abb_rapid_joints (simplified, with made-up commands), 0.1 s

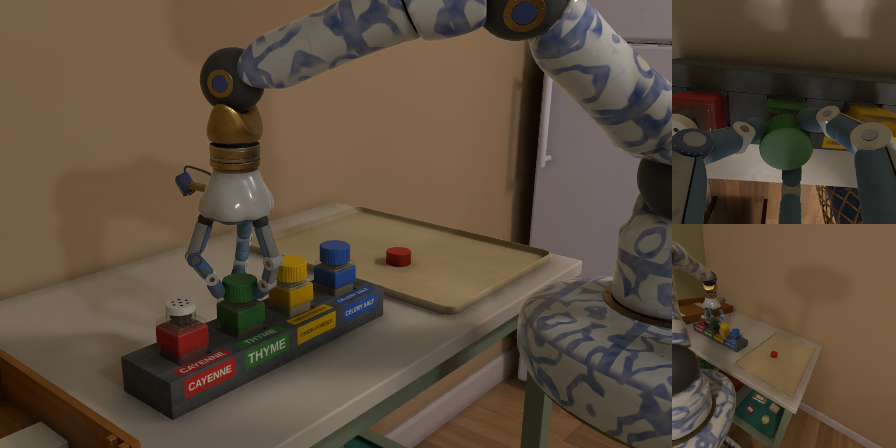R joints -68 46 -39 77 29 66 140, 452 389 107, 1 0 -100, -40 -91 -1, 38, tips 0 -25 146, 27 5 146, -19 20 146. Torso joints 521. Base. Camera -204 930 444, 64 -71 -29, -74 -67 0
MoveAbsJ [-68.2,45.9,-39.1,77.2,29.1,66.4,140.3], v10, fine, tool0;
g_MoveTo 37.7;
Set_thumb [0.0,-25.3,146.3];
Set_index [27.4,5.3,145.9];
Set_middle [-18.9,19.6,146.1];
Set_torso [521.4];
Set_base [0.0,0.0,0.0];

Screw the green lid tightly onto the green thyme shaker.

MoveAbsJ [-68.0,45.6,-38.5,77.3,28.6,66.3,138.2], v30, fine, tool0;
g_MoveTo 38.9;
Set_thumb [0.0,-26.2,146.2];
Set_index [28.4,6.3,145.9];
Set_middle [-20.0,19.3,146.1];
Set_base [-0.1,-0.1,0.0];
